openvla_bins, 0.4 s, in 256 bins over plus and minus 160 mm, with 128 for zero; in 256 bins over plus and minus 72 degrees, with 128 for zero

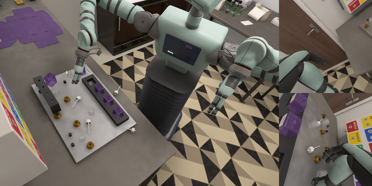R -317 -78 886, -48 54 69, -1 79 -62, 48, tips 13 9 104, 20 70 105, 6 70 105. L 270 32 635, -14 62 77, 49 -63 60, 81, tips 13 10 103, 18 -89 104, 3 -90 105. Base. Camera 784, 14 -62 -77

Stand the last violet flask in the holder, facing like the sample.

99 119 126 132 95 97 153 128 128 128 128 128 128 128 128 128 128 128 128 128 128 128 255 128 128 128 128 128 128 128 128 128 128 128 128
